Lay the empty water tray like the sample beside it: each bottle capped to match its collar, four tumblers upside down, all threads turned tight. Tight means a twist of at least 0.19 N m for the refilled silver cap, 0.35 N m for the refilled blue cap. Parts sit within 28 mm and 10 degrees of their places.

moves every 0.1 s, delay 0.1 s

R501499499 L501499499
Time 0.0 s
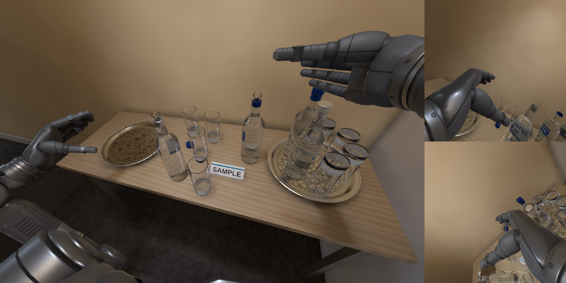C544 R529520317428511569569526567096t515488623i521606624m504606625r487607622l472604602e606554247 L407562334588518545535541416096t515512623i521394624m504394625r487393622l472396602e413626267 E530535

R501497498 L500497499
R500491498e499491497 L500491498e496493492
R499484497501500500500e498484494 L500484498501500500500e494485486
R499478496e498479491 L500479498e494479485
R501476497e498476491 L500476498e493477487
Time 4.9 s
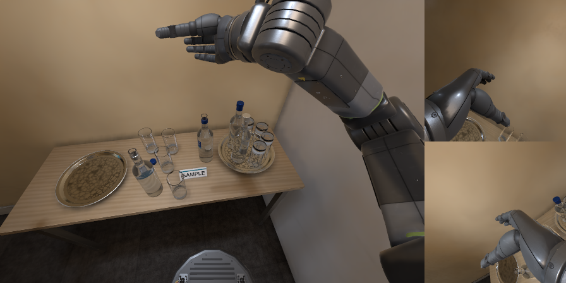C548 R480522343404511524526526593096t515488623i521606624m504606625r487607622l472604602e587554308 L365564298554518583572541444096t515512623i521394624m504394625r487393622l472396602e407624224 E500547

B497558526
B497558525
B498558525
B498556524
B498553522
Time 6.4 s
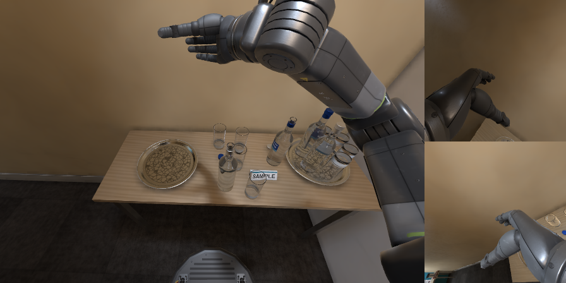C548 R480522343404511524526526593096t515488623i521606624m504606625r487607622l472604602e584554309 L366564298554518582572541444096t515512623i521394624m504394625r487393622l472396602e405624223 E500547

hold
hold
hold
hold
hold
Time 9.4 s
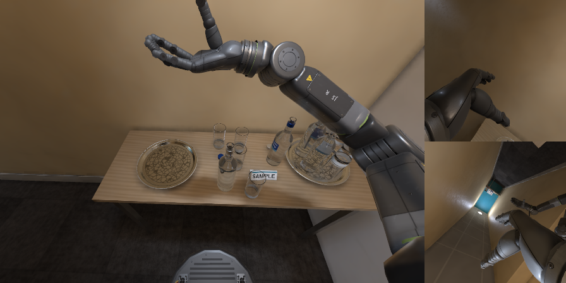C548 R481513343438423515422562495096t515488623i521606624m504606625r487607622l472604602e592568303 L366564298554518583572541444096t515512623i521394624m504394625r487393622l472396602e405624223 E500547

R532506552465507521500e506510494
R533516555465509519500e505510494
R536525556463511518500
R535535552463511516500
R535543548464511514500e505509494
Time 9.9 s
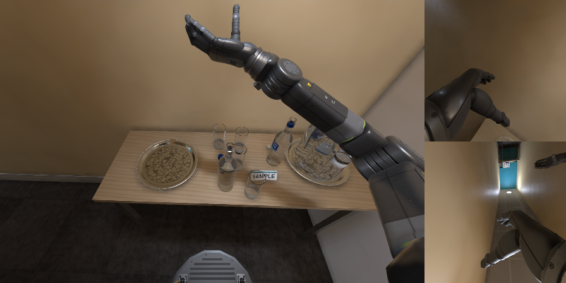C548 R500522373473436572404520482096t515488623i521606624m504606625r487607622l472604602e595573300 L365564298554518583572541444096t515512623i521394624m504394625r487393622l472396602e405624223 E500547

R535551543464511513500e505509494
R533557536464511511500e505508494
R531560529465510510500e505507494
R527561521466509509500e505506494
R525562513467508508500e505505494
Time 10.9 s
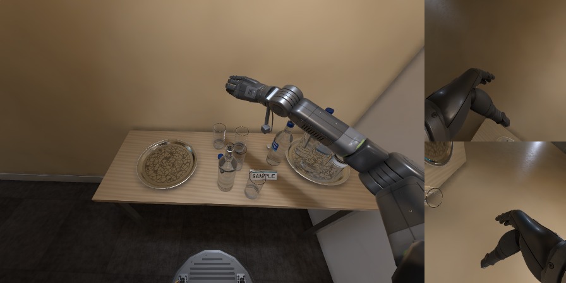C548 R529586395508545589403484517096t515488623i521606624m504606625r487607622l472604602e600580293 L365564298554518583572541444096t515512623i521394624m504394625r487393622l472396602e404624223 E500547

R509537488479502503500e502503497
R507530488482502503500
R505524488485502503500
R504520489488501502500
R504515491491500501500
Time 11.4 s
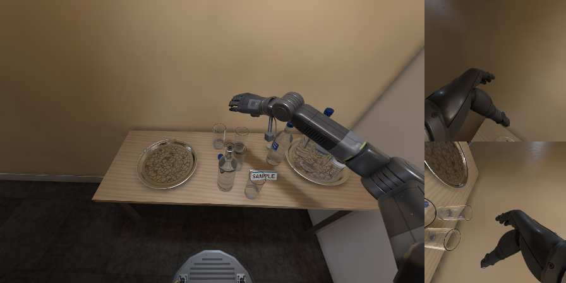C548 R532604387508572569405485526096t515488623i521606624m504606625r487607622l472604602e602581292 L365564298554518583572541444096t515512623i521394624m504394625r487393622l472396602e404624223 E500547

R503510494493500501500
R502504497
R501501499
hold
hold
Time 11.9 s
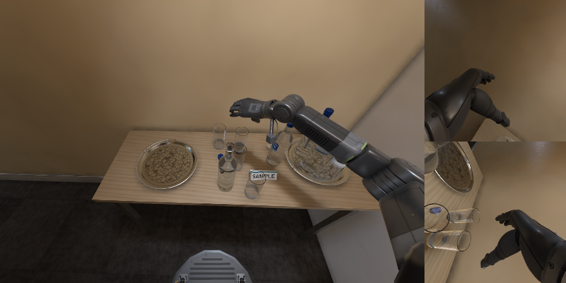C548 R533609385507578563405487527096t515488623i521606624m504606625r487607622l472604602e602581291 L365564298554518583572541444096t515512623i521394624m504394625r487393622l472396602e404624223 E500547

hold
hold
hold
R501498500
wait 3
R501505502499500499500t500505501i500495501m500495500r500495500l500497502
R502512504497500497500
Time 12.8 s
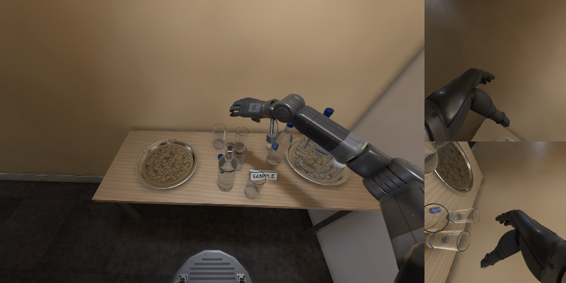C548 R533608385507577563405487527096t515488623i521605624m504606625r487607622l472604602e602581291 L365564298554518583572541444096t515512623i521394624m504394625r487393622l472396602e404624223 E500547

R502523508496501495500m500495500r500495500l500497502
R503531512496501494500t500506501i500497500m500499500
R502536514497500494500t500501500i500499500m500499500
R502534514498500496500
R502526510498500497500t500498500i500501500
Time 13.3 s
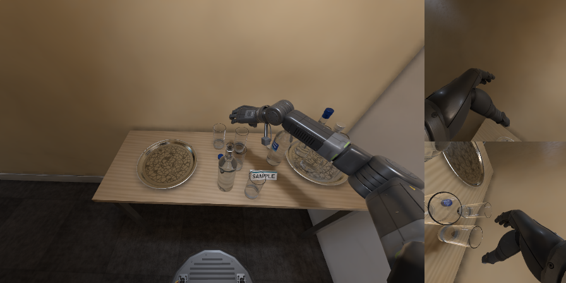C548 R534623390515580558404497528090t515495624i521599625m504601625r488601622l472601604e597584294 L365564298554518583572541444096t515512623i521394624m504394625r487393622l472396602e404624223 E500547

R502515506i500501500
R501506503500500499500
hold
hold
hold
hold
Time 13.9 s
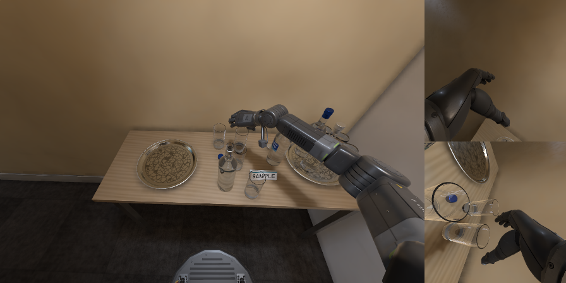C548 R535629393517581557404500528092t515493625i521600625m504601625r488601622l472601604e593586296 L365564298554518583572541444096t515512623i521394624m504394625r487393622l472396602e404624223 E500547

Rt500498500i501502500m500501500r500492500l500498501
R501500500t500496499i502504499m501503500r500465493l502480506
Rt500495499i502504499m502505500r501445471l506450496
Ri502503499r503452449l507441469
Rm501503500l504462451
Rr501495478l501488462
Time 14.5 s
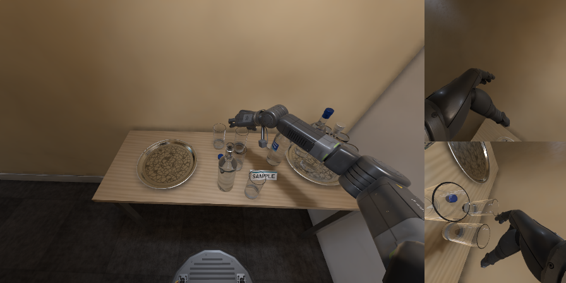C548 R535629393517581557404500528096t515489623i523605624m506605625r489541582l479541588e593586296 L365564298554518583572541444096t515512623i521394624m504394625r487393622l472396602e404624223 E500547

Rr500500492l500501486
Rr500501495l501502495
Rl500501497
hold
hold
Li501500500r500508501l500501501
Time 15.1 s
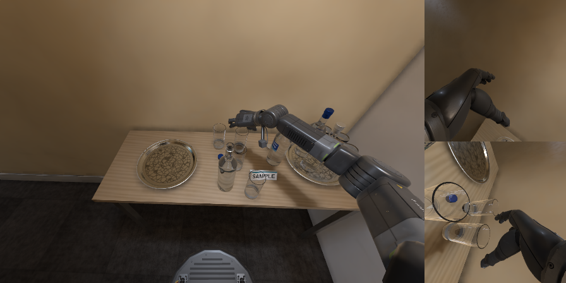C548 R535629393517581557404500528096t515488623i524606624m506606625r490540566l478539560e593586296 L365564298554518583572541444096t515512623i521394624m504394625r487393622l472396602e404624223 E500547

Li502500500m501500500r500538496l502520507
Lm502500500r502563471l505552498
Li502500500r502553450l507562471
Lr502526452l505541452
Ll502514462
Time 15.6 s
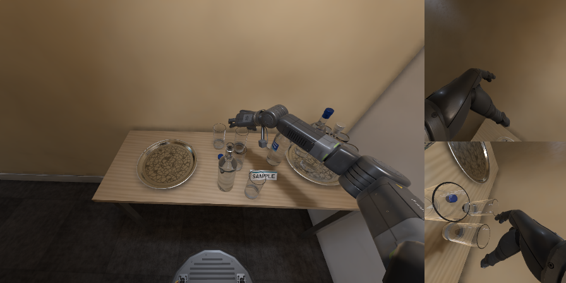C548 R535629393517581557404500528096t515488623i524606624m506606625r490540566l478539560e593586296 L365564298554518583572541444096t515512623i524395624m506394625r489459583l478458589e404624223 E500547

Lr501500491l500500483
hold
Lr500500498l500499498
Ll501499499
Ll501499499
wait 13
R501503500t500506501i500494501m500498500
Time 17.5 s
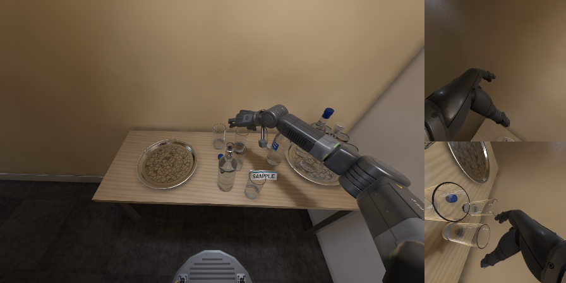C548 R535629393517581557404500528096t515488623i524606624m506606625r490541566l478539560e593586296 L365564298554518583572541444096t515512623i524395624m506394625r490460566l479461560e404624223 E500547

R501508500t500509501i500491501m500492500
R500515500t500508501i500492501m500488500
R500519500t500506500i500494500m500489500
R501520500t500505500i500496500m500495500
R501518500t500505501
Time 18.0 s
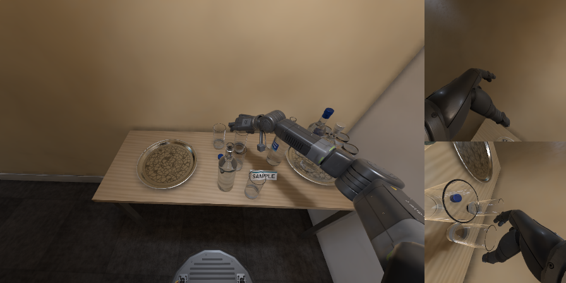C548 R535636393517581557404500528081t515499624i524595625m506594625r490541566l478539560e591588296 L365564298554518583572541444096t515512623i524395624m506394625r490460566l479461560e404624223 E500547

R501516500t500501500i500499500m500499500
R501511500
R501505500
hold
hold
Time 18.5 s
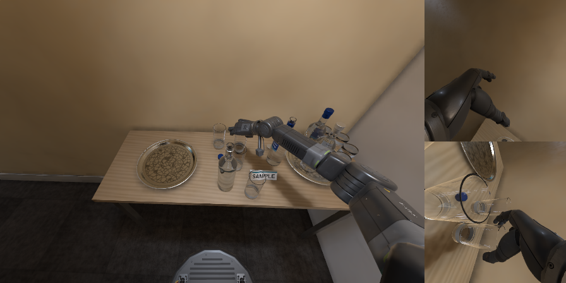C548 R535642393517581557404500528077t516500624i524593625m506593625r490541566l478539560e589591295 L365564298554518583572541444096t515512623i524395624m506394625r490460566l479461560e404624223 E500547

Rt499503500i500496500m500497500
R501500500t499505500i500494500m500495500
Rt500505500i500494500
Rt500505500i500494500m501495500
Rt500505500i500494500m501495500
Rt500505500i500494500m500495500
Rt500505500i500495500m500495500
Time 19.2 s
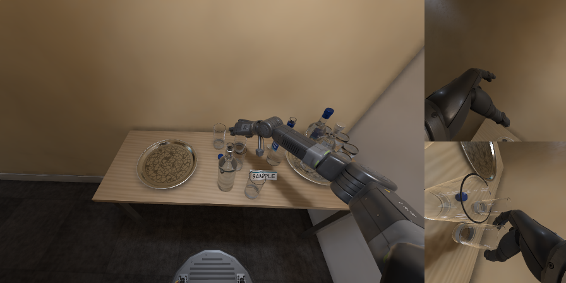C548 R535642393517581557404500528063t515507624i524584625m507586625r490540566l478539560e589591295 L365564298554518583572541444096t515512623i524395624m506394625r490460566l479461560e404624223 E500547

Rt500499500i500500501m500495500
Rt501517499i499492500m500492499r500500498l501500499
Rt502536493i499483497m499485496r500500497l501500497
R501499500t504550485i498475495m499478493r500500497 L502499500
R501497500r500500497l501500497 L505499503500501501500
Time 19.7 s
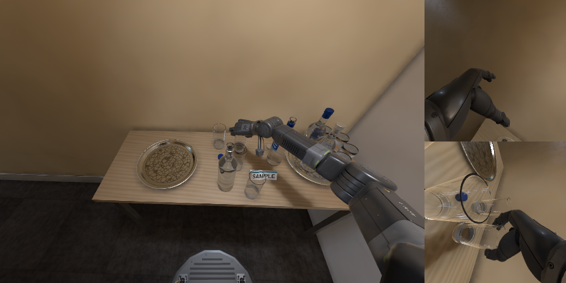C548 R535642393517581557404500528057t515510624i524581625m506582625r490540564l479539558e589591295 L365564298554518583572541444096t515512623i524395624m506394625r490460566l479461560e404624223 E500547

R500493499t505549484i498473494m499475492r500500497l501501497 L510499507499503502500
R500483499500501501500r500500497 L519500514499505503500
R499474498499501503500t504549484r500500497l500500498 L526500519499507504500
R497468495498501507500m500475493r500500497l500500498 L531500521499509504500
R495467491496502511500 L532500522498509505500
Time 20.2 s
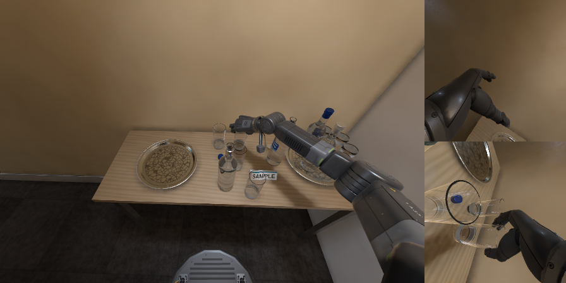C548 R534635392515582555404497529056t515511625i524581625m506582625r490540560l479540554e591589295 L374564304560522577565543438096t515512623i524395624m506394625r490460566l479461560e405624224 E500547

R493471487495504515500 L532500523498509505500
R491474485494504517500r500501498l500501499 L531500523498509505500
R491476485494504518500 L531500522498509505500
R490475485494504518500 L532500522498509505500
R491476484494504518500r499501499l500501499 L532501523498509505500
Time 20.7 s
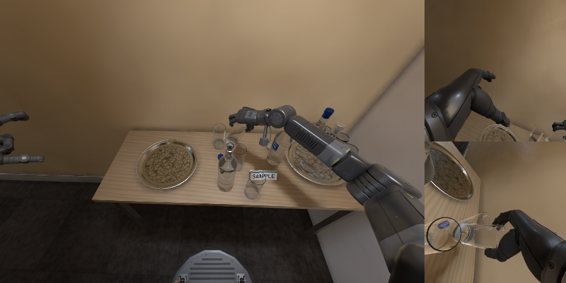C548 R529621385493588547411473537056t515510625i525581625m507582625r490541557l479541552e597588291 L392565316569531565549546426096t515512623i524395624m506394625r490460566l479461560e402624229 E500547

R491476485494504518500e510500492 L531501522499508504500
R491475485493505518500 L532502521499508504500
R491476484493504518500r500502499 L533503519499507504500
R491476484494504518500 L534505519499506504500e501500514
R491476484494504518500 L534505518499506503500e503501515
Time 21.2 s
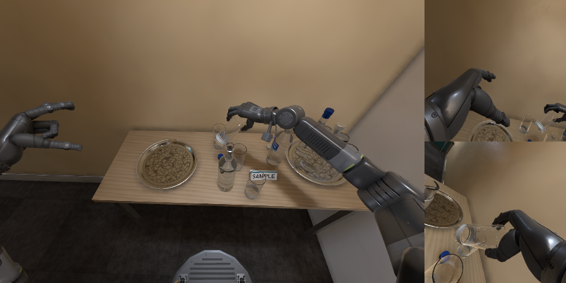C548 R522608376468586538427451548056t514510624i525581625m507582625r490543556l478542551e602589286 L409567327576538553534547419096t515512623i524395624m506394625r490460566l479461560e399622235 E500547

R490477484494504518500 L534506518499506503500e502501515
R490479485494504518500 L534506518499506503500e502500516
R489480485494504518500 L534506518499506503500e502499517
R488480485494504519500 L534506518498506503500e503499518
R488481485493504519500t507549484 L534506518498505503500
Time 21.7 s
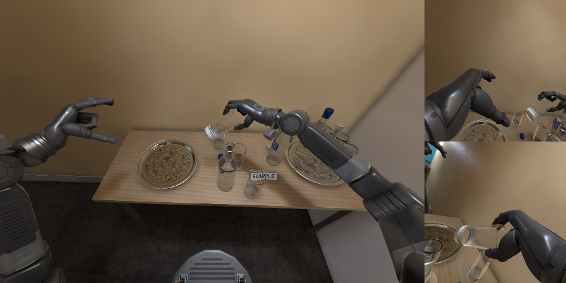C548 R515597368444576533450437559056t513510624i525581625m507582625r490543556l478542551e604593281 L428571337579543543521547414096t515512623i524395624m506394625r490460566l479461560e400622244 E500547

R488482485493504518500 L534505518499505504500
R488483485494504518500 L533505517500506504500
R487482485494504518500 L533505517499506503500
R487482485494504518500 L533506518499506503500
R487482485494504519500t508549484i496474494 L534505518499506503500
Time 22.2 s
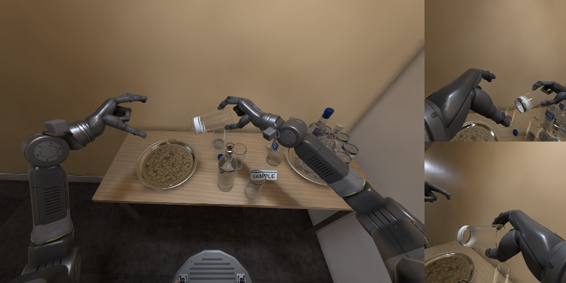C548 R508587360424557531477432570056t513510624i525581625m507582625r490543556l478542551e601601276 L446575346580549534509546412096t515512623i524395624m506394625r490460566l479461560e402621255 E500547

R487483485494504518500 L532505517499505503500e513498524
R488483486494504517500 L530505516499505503500e514498522
R491487489496503513500 L523504511499504502500
R495492493498502508500 L514501506500502501500
R498496496499501504500 L507500503500501501500
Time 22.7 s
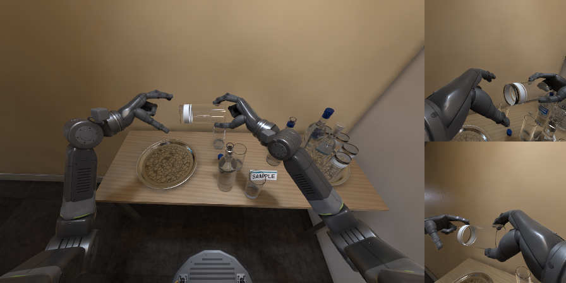C548 R502579354413537532500435576056t515510625i523581625m506582625r490543556l478542551e587616268 L461578354581554525498544410096t515512623i524395624m506394625r490460566l479461560e408620266 E500547

hold
R500498499
hold
R500498499500500501500
hold
L500498498
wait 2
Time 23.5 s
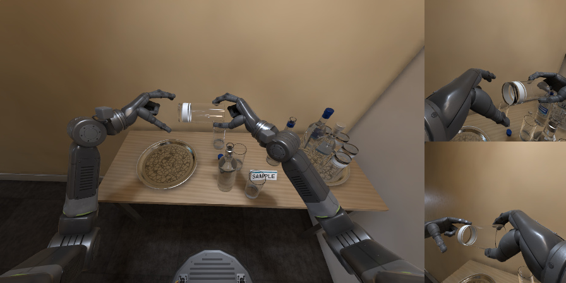C548 R501579354412535532502436577056t515510625i523581625m506582625r490543556l478542551e585618267 L462578354580554525498544410096t515512623i524395624m506394625r490460566l479461560e409620268 E500547

hold
L509496496500499502500t500495501i500509501m500506500
L518493494500497503500t500489501i500513501m500511500
L525494494501497503500t500492501i500507500m500512500
L528497496t500494500i500504500m500505500
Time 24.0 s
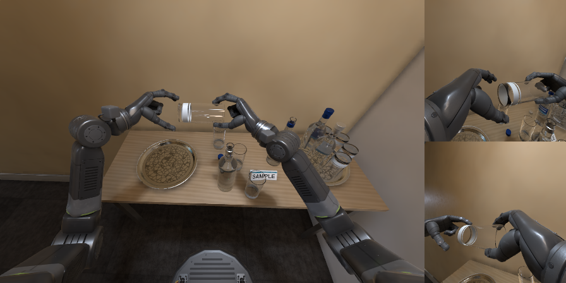C548 R501579354412535532502436577056t515510625i523581625m506582625r490543556l478542551e585618267 L467577353578556527499544410085t515504624i524405626m506402625r490460566l479461560e411620269 E500547

L523498498500500501500t500499500i500501500
L515499499500500501500t500490501i499506501m500504500r500500499l500500499
L508499499t500497500i500501500m500502500r500500501
Lt500491501i500504500m500504500r500500499
Lt500502500i500498500m501500500r500500501
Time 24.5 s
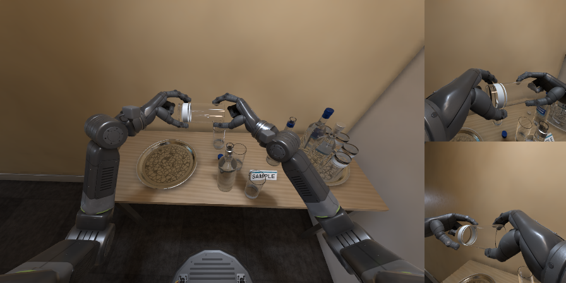C548 R501579354412535532502436577056t515510625i523581625m506582625r490543556l478542551e585618267 L476577352577558527499545410073t515497625i524409626m506408625r490460566l479461559e416621272 E500547

hold
Lt500501499i500502500m500503500l500500501
Li500503499m500505500
Lt500497500m500505500
Lt500495500i500504500m500505500
Li500506500m500505500
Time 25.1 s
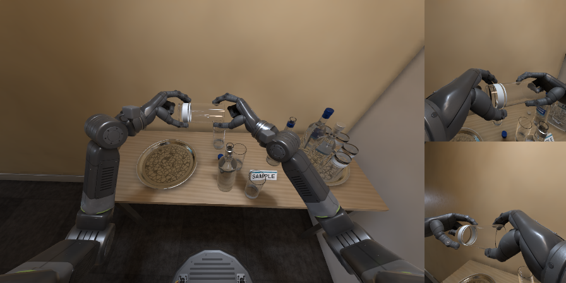C548 R501579354412535532502436577056t515510625i523581625m506582625r490543556l478542551e585618267 L476577352577558527499545411068t515496624i523411625m506413625r490460566l478461560e416621272 E500547

Lt500496500i500506500m500505500
Lt500496500i500505500m500499500
Lt500496500i500505500m500499500
Lt500496500i500505500
Lt500501500i500500501
Lt501483498i499508499m500509498r500500498l501500498
Lt502465492i499518497m499518496r500500497
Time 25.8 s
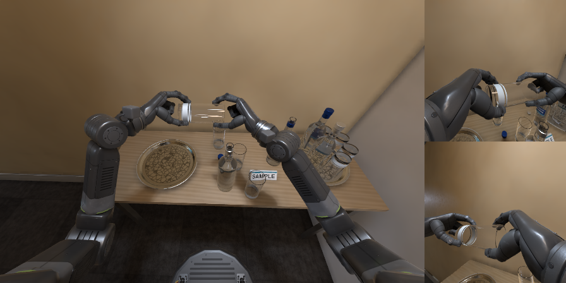C548 R501579353412535532502436577056t515510624i523581625m506582625r490543556l478542551e585618267 L476577353577558528499545411058t515489625i524418626m506415625r490460566l478461560e416620272 E500547

Lt504453484i498525494m499524493l501500497
Lm499523494r500500497
Lt504453483i498527494m500525493r500500497l501500497
Lr500500497
Lr500500497l500500498
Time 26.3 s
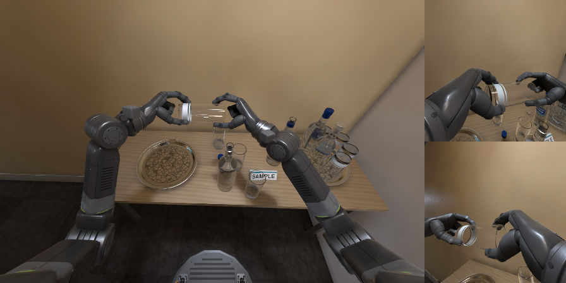C548 R501579354412535532502436577056t514510624i523581625m506582625r490543556l478542551e585618267 L476577352577558527499544410052t516485624i524420625m506417625r490460562l479461556e416621272 E500547

R500499499500500500500t504539491i499480497m500482496 Lr500500497l500500498
Rt501514499i500493499m500493499
Rt500499500i500501500m500501500 L500499499r500499498l500499498
Rt500499500
Rt501499500i499502500m500502500
Rt501499500i499503500m500502500 Lr500499499l500499499
